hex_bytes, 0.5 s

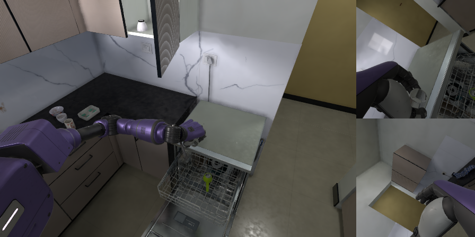R -26 507 34, 20 -17 96, 98 -2 -21, 168, tips 26 -19 216, 37 182 218, 7 183 219, -22 184 213, -49 181 180. L 78 1007 939, -4 91 40, -82 20 -53, 54, tips 27 -41 217, 41 -121 219, 11 -123 220, -18 -75 98, -39 -73 89. Camera 1949, -2 65 76, 100 2 0

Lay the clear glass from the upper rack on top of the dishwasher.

8008008008008008000008008008008008008008008008008008008008008008004065C7B0972E442A39C3B800800800800800800800800800800800800800800800
